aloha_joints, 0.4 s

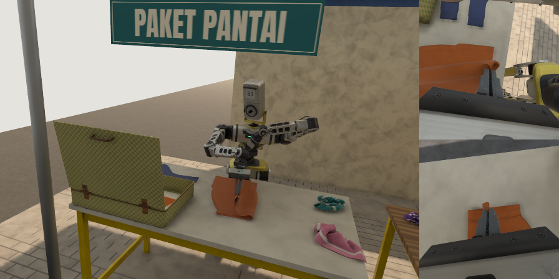R joints 81 12 -67 59 46 -79 46, 681 -97 128, 57 -4 -82, -6 -100 0, 3. L joints 123 23 -103 121 128 -43 -18, 270 -78 198, -13 -55 -82, -97 24 0, 3. Torso joints 324. Base. Camera 2071 -151 808, -96 -7 -28, -9 99 6
[2.155, 0.397, -1.789, 2.113, 2.232, -0.743, -0.307, 0.03, 1.415, 0.214, -1.171, 1.031, 0.808, -1.371, 0.799, 0.03, 0.324, 0.000, 0.000, 0.000]

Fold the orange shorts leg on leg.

[2.127, 0.246, -1.859, 2.087, 2.131, -0.607, -0.216, 0.01, 1.368, 0.280, -1.168, 1.095, 0.798, -1.349, 0.806, 0.01, 0.324, 0.000, 0.000, 0.000]
